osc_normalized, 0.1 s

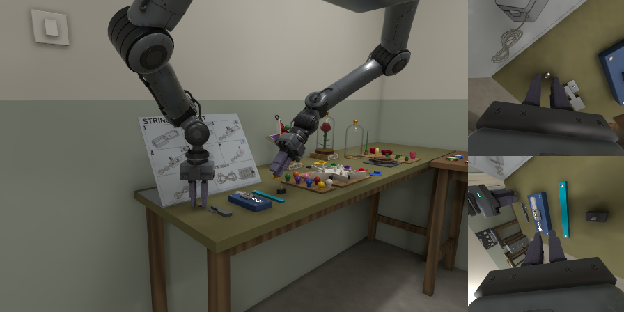R 326 -110 94, 0 71 -70, 0 -70 -71, 16. L 413 133 20, 0 -1 -100, -70 -71 1, 22. Base. Camera -300 580 321, 76 -62 -19, -63 -77 0

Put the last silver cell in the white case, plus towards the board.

[0.000, 0.000, 0.000, 0.000, 0.000, 0.000, 0.66, 0.004, 0.002, -0.014, 0.000, 0.000, 0.000, 0.54, 0.000, 0.000, 0.000]
